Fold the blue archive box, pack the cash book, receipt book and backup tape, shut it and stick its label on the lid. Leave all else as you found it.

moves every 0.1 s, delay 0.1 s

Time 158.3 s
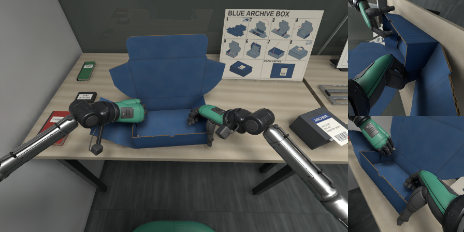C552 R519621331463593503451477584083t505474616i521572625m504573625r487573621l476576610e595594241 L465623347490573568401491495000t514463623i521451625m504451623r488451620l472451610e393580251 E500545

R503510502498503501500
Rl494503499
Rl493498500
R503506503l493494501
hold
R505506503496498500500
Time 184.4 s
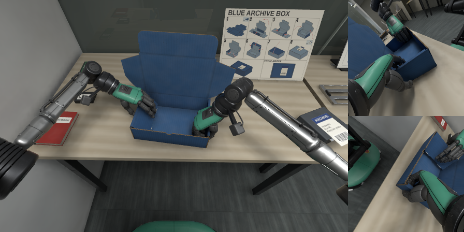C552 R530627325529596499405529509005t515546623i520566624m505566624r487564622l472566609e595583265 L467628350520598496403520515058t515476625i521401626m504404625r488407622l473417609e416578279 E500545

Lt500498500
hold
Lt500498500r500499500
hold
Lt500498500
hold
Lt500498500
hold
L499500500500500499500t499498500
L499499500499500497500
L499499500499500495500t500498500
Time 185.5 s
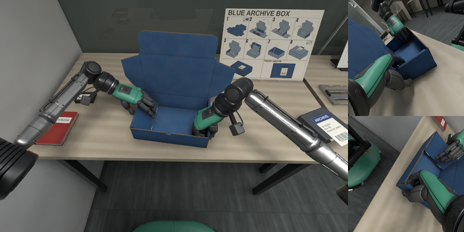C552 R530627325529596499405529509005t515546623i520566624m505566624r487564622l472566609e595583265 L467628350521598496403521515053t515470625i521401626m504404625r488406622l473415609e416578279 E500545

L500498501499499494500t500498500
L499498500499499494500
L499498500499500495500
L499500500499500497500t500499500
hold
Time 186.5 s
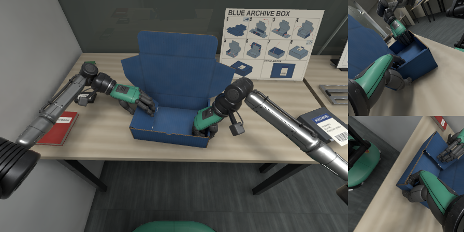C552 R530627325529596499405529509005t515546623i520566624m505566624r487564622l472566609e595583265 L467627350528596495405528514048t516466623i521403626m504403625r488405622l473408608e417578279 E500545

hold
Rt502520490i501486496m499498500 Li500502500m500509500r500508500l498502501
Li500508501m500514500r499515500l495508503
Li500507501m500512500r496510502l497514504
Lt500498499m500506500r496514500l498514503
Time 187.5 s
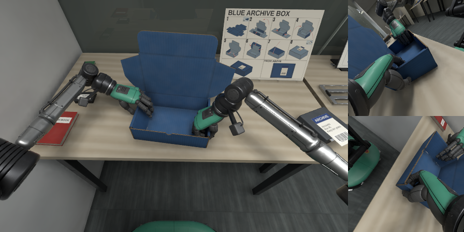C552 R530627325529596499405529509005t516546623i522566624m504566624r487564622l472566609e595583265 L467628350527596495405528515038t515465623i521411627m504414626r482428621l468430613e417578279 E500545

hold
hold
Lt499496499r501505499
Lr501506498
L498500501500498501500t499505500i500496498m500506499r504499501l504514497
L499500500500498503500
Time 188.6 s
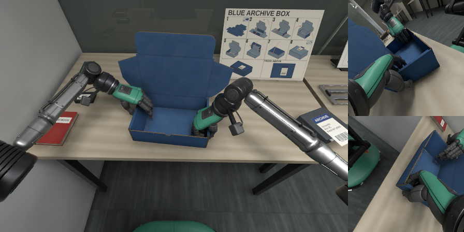C552 R530627325528596499405528509005t515546623i522566624m503567624r487565622l472566609e595583265 L468627349521598497403521514041t515475624i521412625m504426625r488432622l471442612e416579278 E500545

Lt500501500i500505500m500504500
L496501501i500505500m500505500
L495501501t500501500i500505500m500505500
Li500505500m500505500
Li500505500m500505500
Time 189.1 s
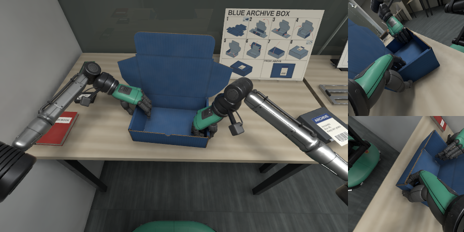C552 R530627325528596499404528509006t515546623i522566624m503567625r487566622l472566609e595583266 L467628349521598497403521514034t515476624i521420625m504434625r488432622l472441612e415579278 E500545

Li500505500m500505500
Li500505500m499500500
Li500505500m500499500
Li500505500
Li500505500
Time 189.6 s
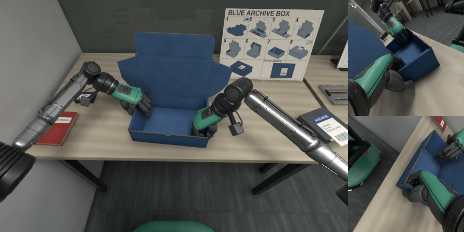C552 R530627325528596499404528509006t515546623i522566624m503567625r487566622l472566609e595583266 L467627349521598497403521514029t515476624i521428625m504435626r488432622l472441612e415579278 E500545

Li500505500
Li500505500
Li500505500
Li500505500
Li500505500
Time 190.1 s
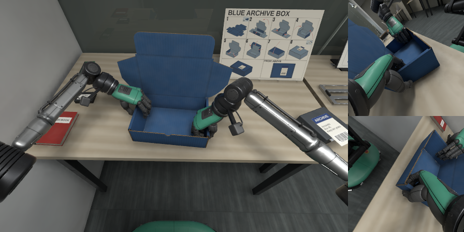C552 R530627325528596499404528509006t515546623i522566624m503567625r487566622l472566609e595583266 L467627349521598497403521514026t515476624i521435626m504435626r488432622l472441612e415579278 E500545

Rt502519491i499485495m500496499r501496499 Lt501491499i500504499m500503499r500501500l501498498
Lt502478494i499510496m500506497r500503499
Lt503468488i499517493m500510496r500504499
Lt503471488i499520493m500511496r500504499l499502499
L498500500499498500500t503472488i499522492m501513495l500506498
L499500500r500503499
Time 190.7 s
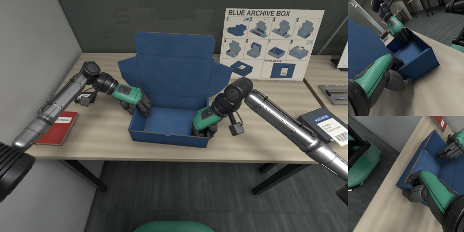C552 R530627325528596499405528509005t515546623i521566624m503567624r488565622l472566609e595583265 L467628349521598497403521513018t515468623i521435625m504435625r487435621l473438610e415579278 E500545

L499500499500497500500
L499499499500497499500i500520492
L498499500500497497500
L497499501499498495500
L496498501499499493500
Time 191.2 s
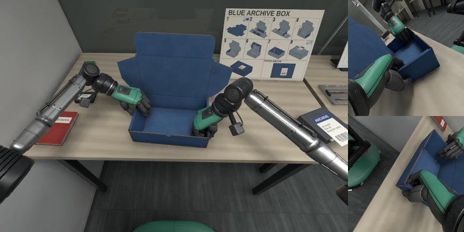C552 R530627325529596499405529509005t515546623i521566624m503567624r488565622l472566609e595583265 L467628348522597496403522511017t515469623i521437625m504437625r487436621l473439609e415579276 E500545

L496498501499499493500
L496497501500499493500
Lt504472488i499518493m500511496r500502500l500505499
L497499501
L497500501500498500500
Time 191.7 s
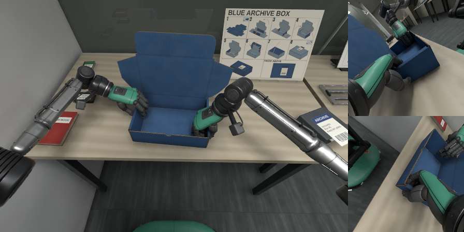C552 R530627325529596499405529509005t515546623i521566624m503567624r488565622l472566609e595583265 L466627348531595496406532511011t515466622i520440624m504440624r487438620l473438609e415580276 E500545

L497500501500498502500
Li500518494m500511496r501502500l500506499
L498498502500499502500
hold
Lr500503499l501506499
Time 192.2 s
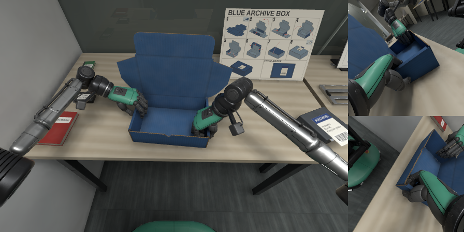C552 R530627325528596499405528508005t515546623i521566624m503567624r488565622l472566609e595583265 L466628348529596496405529511009t515465622i520441625m503441625r488439621l472439610e415580276 E500545

Rt503519491i499485495r500497500
hold
L499500501500498505500
L500501501501498512500
L501502500502498517500
L502503500502498519500
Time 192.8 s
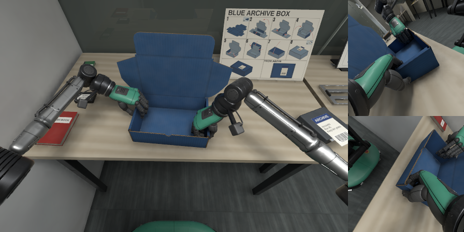C552 R530627325529596499405528508005t515546623i521566624m503567624r488566622l472566609e595583265 L466628348522598497403522511009t515465623i520442625m503441625r488440620l472441610e414579276 E500545

L502505500502498518500
L501507500501499517500t504471487m501509496r500501500l500503499
L500508500501499516500
L500510500501499516500
L499511500501499514500i500514494m501507498r500501500
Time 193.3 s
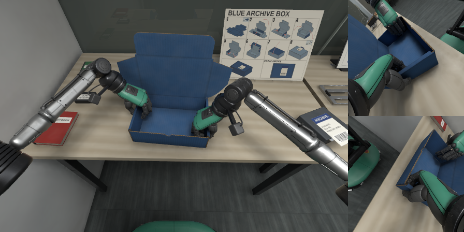C552 R530627326528596499405528509005t515546623i521566624m503567624r488566622l472566609e595583266 L467628349494600500401494510009t515467623i520443624m504443623r488441620l473445609e414577279 E500545

L499512500501499513500
L500510499500500509500
hold
L499509499499500502500
hold
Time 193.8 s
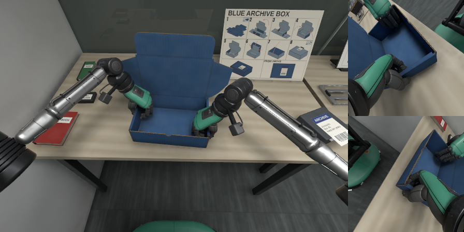C552 R530627326529596499405529509005t515546623i521566624m503567624r488566622l472566609e595583266 L466629349477597502403477510004t515464622i520445624m504444623r488442620l472445608e416576281 E500545

hold
R501501501t503518492i499486496m501496499 L500504500t503475489r500501500
R502500501500499500500t503517493m501497499 L501500499500499500500t503478491i501510496m500504499
R508500501500495500500 L505499490500495500500t502481492i501509497e490501493
R514500500500492500500t502516493i500488496r500498500 L508500481500491500500t502482493i500508497m500504499r500500501
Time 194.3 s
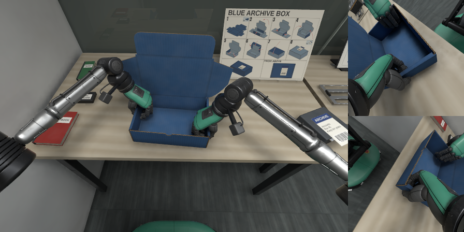C552 R530627325528596500404528507006t515545623i520566624m504567624r488565622l472566609e595583265 L467628348477597503403477509005t516464622i521444624m504444624r488443620l472445608e415576280 E500545

R512500499500493500500 L507500482t502483494m500503499
Rt502515493i500489496m500498499r500499500 Lt502484494i499508497
Rt502512495i500491498m500499500 Lt502485494i500507497r500501500
Rt501509496i500493498l500501500
Lt501486495l500499500
Rt500505498i500496499m500500499r500499500 Lt500493498i500504499m500502500
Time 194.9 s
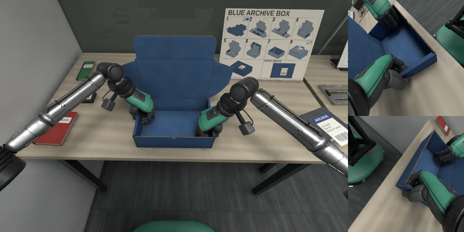C552 R534627325528596502404528500007t516544623i521566624m504567625r488565623l472566609e597582265 L469628343477597501403477502005t516464623i521444624m504444624r488443621l472445608e411577277 E500545

Rt500501500i499500500m500500499r500501500l500499500 L500500500500499500500t499500500i499500500m500501500r500499500l500501500
Rt500499500i500501500m500501500l500501500 Lt500501500i500499500m500499500l500499500
Rt500499500i500502500m500502501r500502500 Lt500501500i500498500m500498500r500498500l500498500
Rt500499500i500502500m500503501r500503500l500503500 Lt500501500i500498500m500497500r500497500l500497500
Rt500498500i500503500m500503500r500503500l500503500 Lt500502500i500497500m500497500r500496500l500497500
Rt500489500i500506500m500505500r500503499l500504500 Lt500506500i500492500m500492500r500492500l499490501
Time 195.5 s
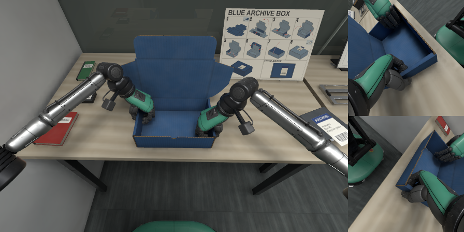C552 R534627325528596502404528500011t515542624i521568624m504569625r488568623l473568609e597582265 L469628343477597501403477501010t516467623i521442624m504441624r488441621l473443608e411577277 E500545

Rt500485500m500503500r500500499l500501500 Lt500506501i500492501m500493501r500493500l499489501
Ri500503501m500501501 Ll500491500
Ri500500501m500498501 Lt500503501m500498501r500498501
R500498500i500498500m500496500r500499500 L500498500
R500495500t500499501i500496500m500496500 L500495499m500499500l500499500
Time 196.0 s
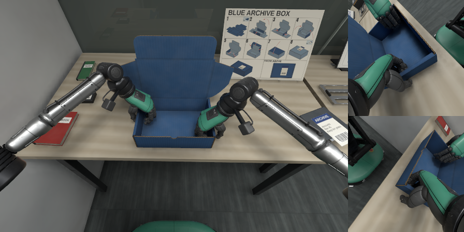C552 R534627325528596502404528500030t515528624i521574625m504572625r488569622l473570609e597582265 L469628343477597500403477501025t515473624i521433625m504433625r488433621l472431609e411577277 E500545

R500487499t500499501i500496500m500497500 L500484498
R500475498i500496500 L500469497
R500462497 L497459496500498500500
R500454496 L492458496501494499500
R500461497 L483468495501486498500
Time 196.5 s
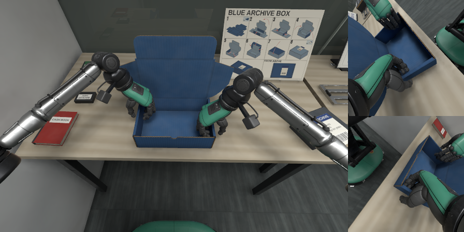C552 R534617325528596502404528500027t515526625i521568625m504568625r488568622l473570609e598580266 L468618342477597501403477500027t515474624i521433625m504433625r488432622l472430609e409574277 E500545

R499479498 L474480494502478497500
L465492497503473496500
L460499504503471495500
R500500500 L458504514503470495500
L456507524504469494500
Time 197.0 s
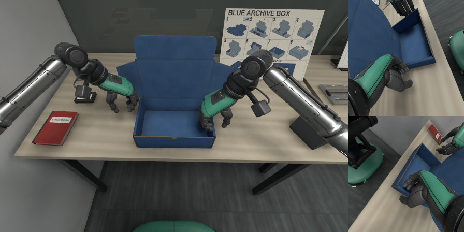C552 R534607324528596502404528500027t515526625i521568625m504568625r488568622l473570609e599577269 L455609341483599497408483464027t515474624i521433625m504433625r488432622l472430609e397572267 E500545

L454510532504469494500
L452511536504469495500
L452512537503469496500
L452511538503468497500
L452512538503468498500
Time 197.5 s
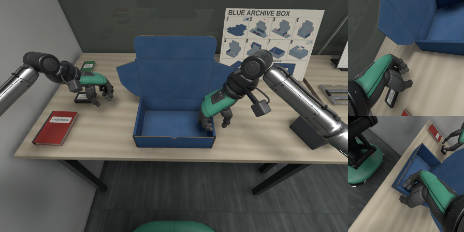C552 R534607324528596502404528500027t515526625i521568625m504568625r488568622l473570609e599577269 L432613356494600497440494421027t515474624i521433625m504433625r488432622l472430609e392572261 E500545

L451511539503468498500
L451511538503469498500
L451511538502469498500
L462509530502475499500
L481504517
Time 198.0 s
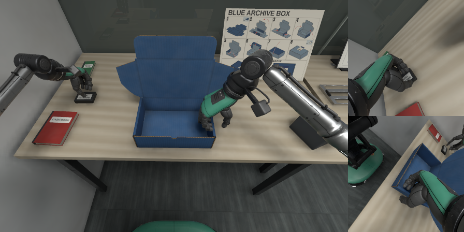C552 R534607324528596502404528500027t515526625i521568625m504568625r488568622l473570609e599577269 L407620375500600498490498401027t515474624i521433625m504433625r488432622l472430609e398572268 E500545

L496501505501496501500
hold
hold
hold
hold
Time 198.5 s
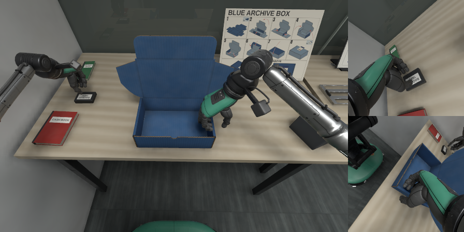C552 R534607324528596502404528500027t515526625i521568625m504568625r488568622l473570609e599577269 L402621379500600499502499400027t515474624i521433625m504433625r488432622l472430609e400572271 E500545

R500499499
hold
hold
R500499499
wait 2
L500502500t500503500i500497500m500497500r500497500l500497500
L499504500t500508500i500491500m500491500r500491500l500491500
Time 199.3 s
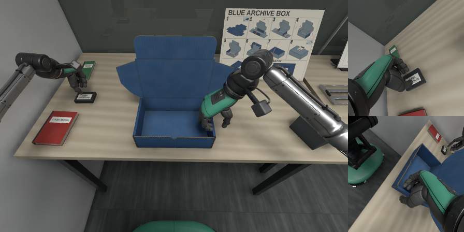C552 R534607323528596502404528500027t515526625i521568625m504568625r488568622l473570609e599577268 L402621379500600499502499400027t515474624i521433625m504433625r488432622l472430609e400572271 E500545

R500500500 L499505499t500513500i500486500m500486500r500486500l500488500
L499505499t500517500i500483500m500484500r500485500l500484500
L500505500t500518500i500483500m500483500r500483499l501488499
L500505500t500515500i500486500m500486500r500485499l500487497
L500505500
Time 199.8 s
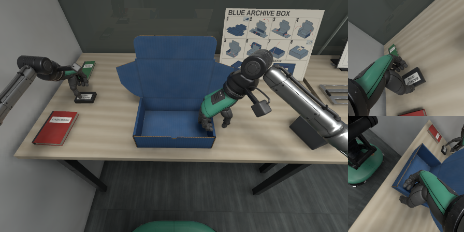C552 R534607323528596502404528500027t515526625i521568625m504568625r488568622l473570609e599577269 L402623379500600499502499400065t515493625i521413625m504413625r488413622l473411609e400573271 E500545

L499505499
L499505500
L499505500
L500505500
L500505499
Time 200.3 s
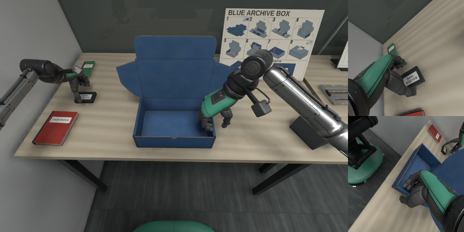C552 R534607323528596502404528500027t515526625i521568625m504568625r488568622l473570609e599577269 L402626379500600499502499400082t515502625i521405625m504405625r488404621l472404606e401573271 E500545

hold
hold
hold
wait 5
L500505500
L499512500500499500500
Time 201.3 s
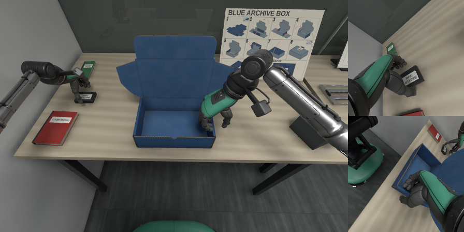C552 R534607323528596502404528500027t515526625i521568625m504568625r488568622l473570609e599577269 L402627379500600499502499400082t515502625i521405625m504405625r488404621l472404606e401574271 E500545

L499517499
L500515499
L500509500
L500503500
hold
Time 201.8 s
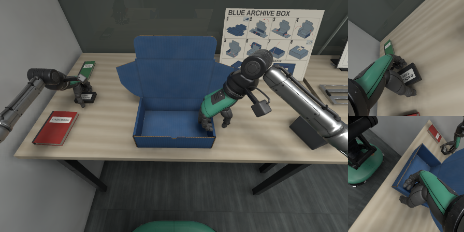C552 R534607323528596502404528500027t515526625i521568625m504568625r488568622l473570609e599577269 L402633379500600499503499400082t515502625i521405625m504405625r488404621l472404606e403575271 E500545

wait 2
Lt500496500i500505500m500505500r500506500l500504502
hold
Lt500496500i500505500m500506500r500506500l500504502
Lt500496500i500505500m500505500r500506500l500504501
Lt500496500i500505500m500505500r500506500l500504501
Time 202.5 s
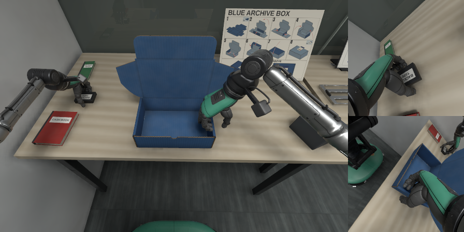C552 R534607324528596502404528500027t515526625i521568625m504568625r488568622l473570609e599577269 L401633378500600499503499400074t515499625i521410625m504409625r488410621l472408608e403575271 E500545

Lt500496500i500505500m500505501r500506500l500504500
Lt500495500i500505500m500505501r500505500l499501499
Lt500495500i500505500m500505500r500505500l499499499
Lt500496500i500505500m500505500r500505500l499498499
Lt500495500i500505500m500505500r500505500l499497498
